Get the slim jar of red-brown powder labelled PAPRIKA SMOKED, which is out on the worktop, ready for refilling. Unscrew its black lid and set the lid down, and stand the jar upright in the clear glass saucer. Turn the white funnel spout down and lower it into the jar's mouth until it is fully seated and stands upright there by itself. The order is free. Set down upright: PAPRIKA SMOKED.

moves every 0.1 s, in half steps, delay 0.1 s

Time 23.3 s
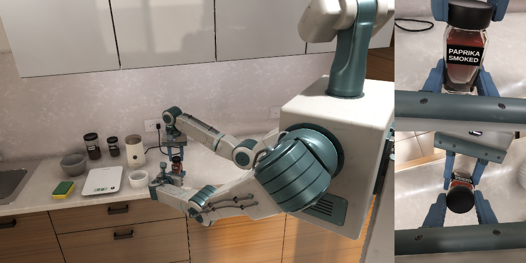C525 R468675537500600499402499483040e542643489 L470694542533522592594499466041e502647424

R500496498502356500500
R500494498502356500500
R500494498502358500500
R500494498502358500500
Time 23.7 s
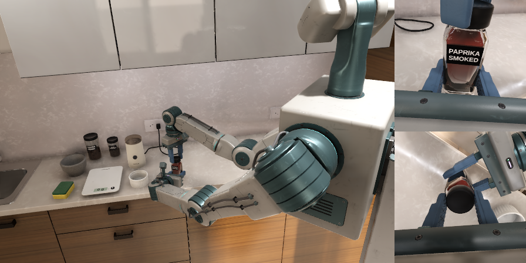C525 R468675537499600499452499412040e542643489 L470694542533521592594499467041e502647424

R502496498502358500500
R502496498502356500500
R502496498502356500500
R500496498502356500500
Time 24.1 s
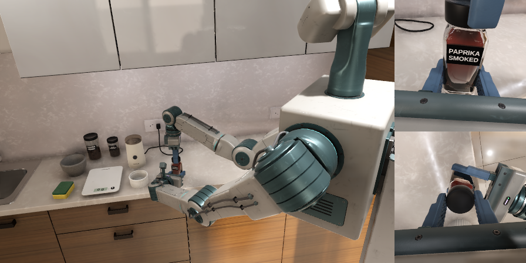C525 R468674537500600499529499404040e542643490 L470694542533521592594499467041e502647424

R500494496502358500500
R500494496502358500500
R500494496502358500500
R502492496502362500500
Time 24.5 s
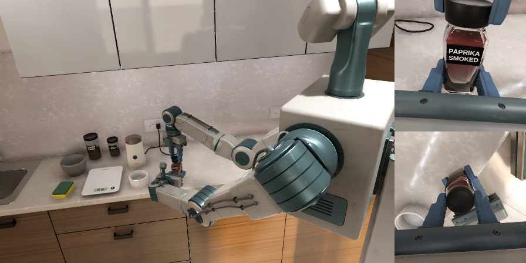C525 R468674537500600499589500453040e542642490 L470693542533520592594499466041e502648423

R502490496502374500500
R502488496502392500500
R502488496502416500500
R502490498500438500500
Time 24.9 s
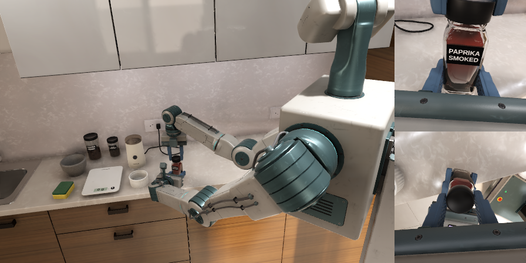C525 R468673537500600500599500510040e542642489 L470694542533521592594500466041e502648423

R502494496500464500500
hold
R502498496500494500500
hold
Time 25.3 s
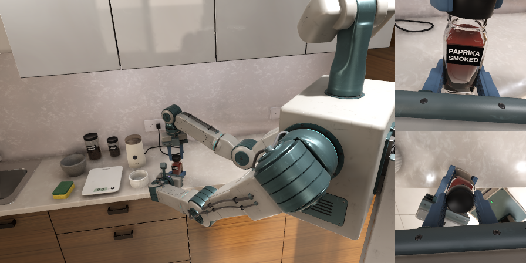C525 R468673537500600500598500522040e542642489 L470694542533521592594500466041e502648423

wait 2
R502490496
R502482498
R508472501500506502500
R520468506502514506500
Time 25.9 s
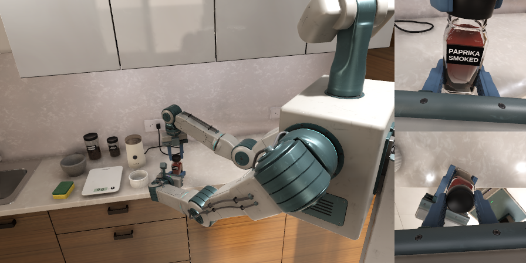C525 R468672537500600500598500522040e542642490 L470694542533521592594500466041e502648423

R543474516503534516500
R568488528506554525500
R591510539507576535500
R603532546509592541500
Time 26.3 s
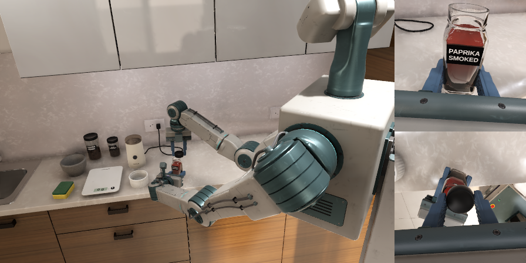C525 R475669540491600503600509502040e551651490 L470694542533521592594500466041e502648424

R610556549509602541500 L503486490500504500500
R612568549505606537500 L502476480500506500500
R621576548498608524500 L499460464500512500500
R631578547487608511500 L496446448500518500500
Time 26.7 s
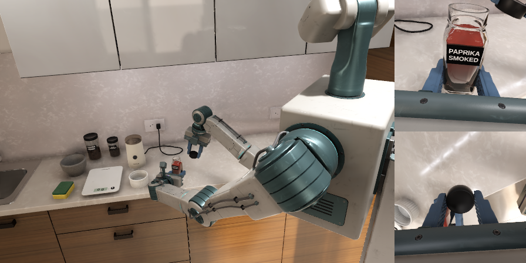C525 R492678548475595517582530451040e573666489 L470692541535521591593500464041e503650422

R641578548476608496500 L495430433502524500500
R645578544467604485500 L494420425502526500500
R635576539461598481500 L494420425502526500500
R618576532463586481500 L495426433502524500500
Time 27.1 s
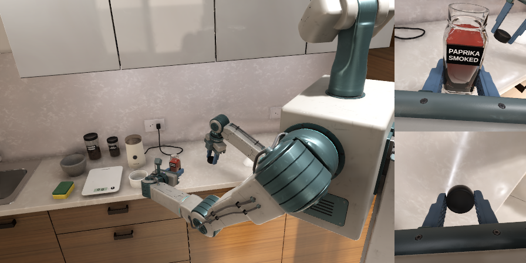C525 R514691556487598516539520410040e590669496 L469681531546521586588500453041e504655416

R583570521469568483500 L496440446500520498500
R550564508479548488500 L497456460500516498500
R520548500487530493500 L500472474
R508532497494516496500
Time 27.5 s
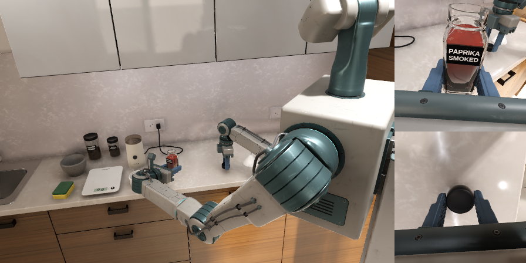C525 R528704560499600501503501400040e596668501 L468672523555521581583499444041e502656414

R502516498
R502506498500504500522 L500494496
hold
hold
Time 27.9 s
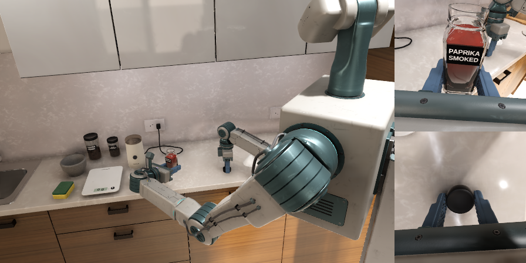C525 R528706560500600500499500400040e596668501 L468672522556521580582499443041e502656414

hold
hold
hold
hold
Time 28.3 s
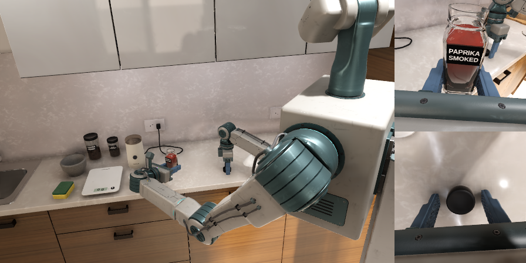C525 R528707560500600500499500400062e596668501 L468672522556521580582499443041e502656414

R500494496
hold
hold
hold
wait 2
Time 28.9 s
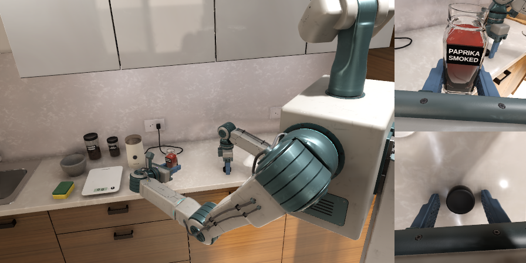C525 R528706560500600500499500400062e596668501 L468672522556521580582499443041e502656414

R498496496
hold
L500496496
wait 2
R500482498
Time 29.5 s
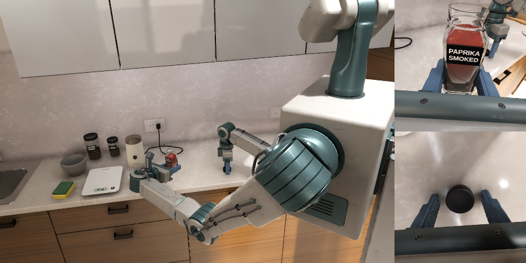C525 R528706560500600500499500400062e595668501 L468672522556521580582499443041e502656414

R502464498502504502536
R512438499507512507500
R530420500515522513500
R564412501522536520500
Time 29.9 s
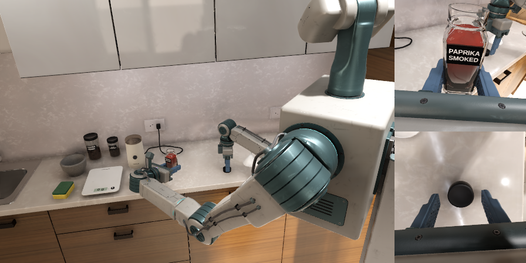C525 R530697560496600505491505401092e598668502 L468672522556521580582499443041e502656414

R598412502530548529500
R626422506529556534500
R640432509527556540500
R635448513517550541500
